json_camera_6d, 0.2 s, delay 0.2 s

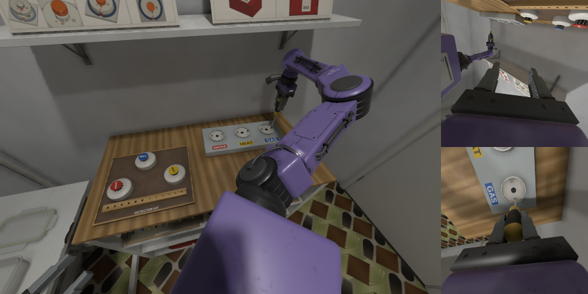R 304 -214 762, 0 65 76, -17 -75 64, 30. L -344 289 349, 46 -63 62, -89 -34 30, 60. Base. Head -62 49. Camera 647, 0 -66 -75
{"right": {"position": [0.304, -0.214, 0.762], "rotation": [-0.985, 0.129, -0.114, -0.172, -0.750, 0.639], "gripper": 0.030}, "left": {"position": [-0.344, 0.289, 0.349], "rotation": [-0.022, 0.694, 0.720, -0.889, -0.343, 0.304], "gripper": 0.060}, "base": [0.000, 0.000, 0.000], "head": [-1.091, 0.856]}

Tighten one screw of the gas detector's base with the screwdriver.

{"right": {"position": [0.302, -0.213, 0.765], "rotation": [-0.991, -0.101, 0.086, 0.133, -0.748, 0.650], "gripper": 0.020}, "left": {"position": [-0.344, 0.288, 0.349], "rotation": [-0.022, 0.695, 0.719, -0.889, -0.343, 0.305], "gripper": 0.060}, "base": [0.000, 0.000, 0.000], "head": [-1.090, 0.856]}
